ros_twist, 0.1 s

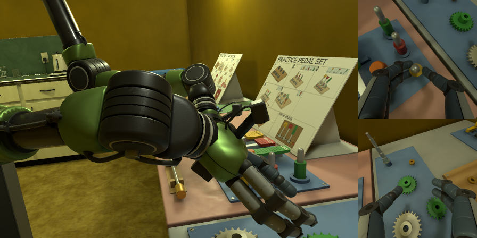R 613 -319 114, 75 -14 -65, -18 -98 0, 59, tips 0 -39 145, 12 37 146, -12 37 146. L 592 -69 50, 50 -28 -82, -49 -87 0, 16, tips 0 16 143, 12 -17 146, -12 -17 146. Base. Camera 492 -644 325, -5 97 -25, 100 3 -8

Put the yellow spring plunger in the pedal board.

right_twist: {linear: {x: 0.000, y: 0.000, z: 0.000}, angular: {x: 0.00, y: 0.00, z: 0.00}}
right_gripper: {position: 0.059}
right_thumb: {thumb_x: 0.000, thumb_y: 0.000, thumb_z: 0.000}
right_index: {index_x: 0.000, index_y: 0.000, index_z: 0.000}
right_middle: {middle_x: 0.000, middle_y: 0.000, middle_z: 0.000}
left_twist: {linear: {x: -0.014, y: 0.101, z: 0.162}, angular: {x: 0.01, y: 0.00, z: 0.09}}
left_gripper: {position: 0.001}
left_thumb: {thumb_x: 0.000, thumb_y: 0.000, thumb_z: 0.000}
left_index: {index_x: 0.000, index_y: 0.000, index_z: 0.000}
left_middle: {middle_x: 0.000, middle_y: 0.000, middle_z: 0.000}
cmd_vel: {linear: {x: 0.000, y: 0.000}, angular: {z: 0.00}}
